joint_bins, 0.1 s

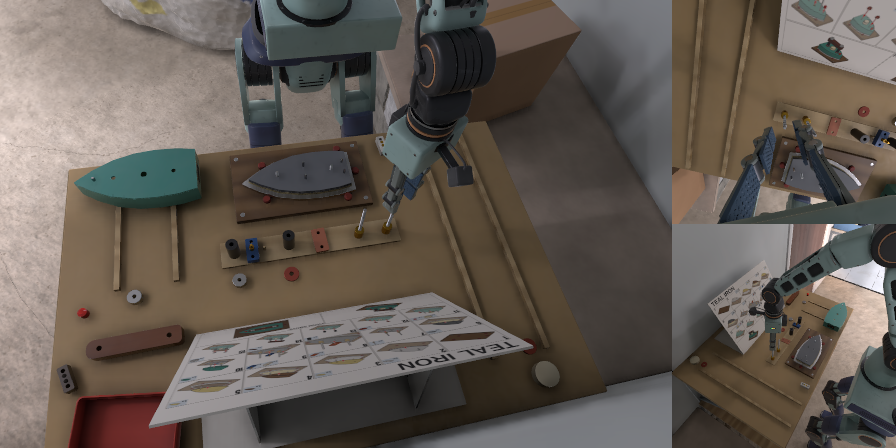R joints -14 24 -6 114 4 43 -24, 464 70 142, 0 0 -100, 50 -87 0, 32. Torso joints 383. Base. Camera 795 -154 747, -43 16 -89, 20 98 7

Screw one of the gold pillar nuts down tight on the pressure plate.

129 134 129 130 129 121 127 59 128 128 128 128
